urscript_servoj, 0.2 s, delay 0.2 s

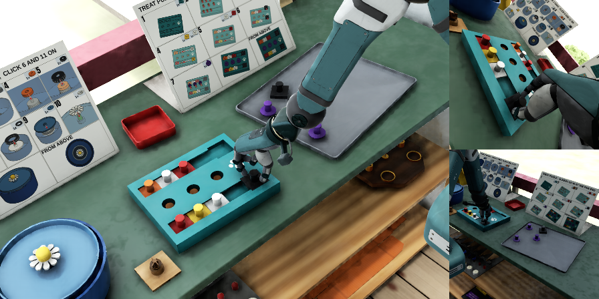R joints -29 39 118 -14 2, 518 275 871, 0 2 -100, 88 47 1, 17, tips 15 24 125, 15 69 125, 6 43 74. Torso joints 663. Camera -222 764 1785, 63 -36 -68, -57 -82 -9
servoj([-0.5107, 0.6775, 2.0556, -0.2506, 0.0305])
rq_move(210)
set_thumb([0.015, 0.024, 0.125])
set_index([0.015, 0.069, 0.125])
set_middle([0.006, 0.043, 0.074])
set_torso([0.663])

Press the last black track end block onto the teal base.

servoj([-0.4075, 0.6435, 2.0273, -0.1868, 0.0677])
rq_move(207)
set_thumb([0.015, 0.023, 0.124])
set_index([0.015, 0.070, 0.125])
set_middle([0.006, 0.043, 0.073])
